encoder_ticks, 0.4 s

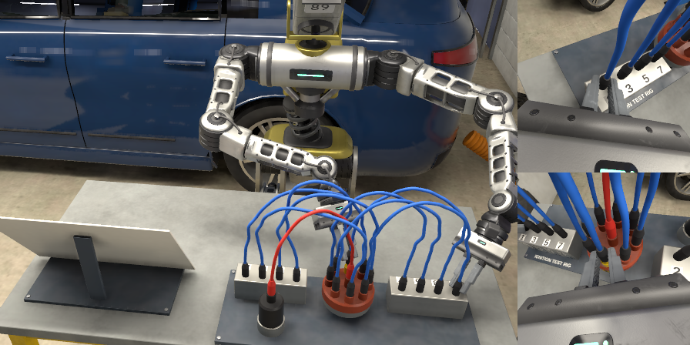R joints 79 5 -97 82 32 -57 73, 557 117 125, 69 33 -65, 42 -91 -1, 15. L joints 82 61 -104 68 139 -34 -63, 598 364 96, 57 -47 -67, -64 -77 -1, 15. Torso joints 465. Base. Camera 1454 17 970, -81 -10 -57, -12 99 0
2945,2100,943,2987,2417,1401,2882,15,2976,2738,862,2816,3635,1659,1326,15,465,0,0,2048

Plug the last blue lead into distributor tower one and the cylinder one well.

2930,2092,919,2964,2401,1424,2899,0,2976,2736,863,2813,3636,1655,1325,0,465,0,0,2048
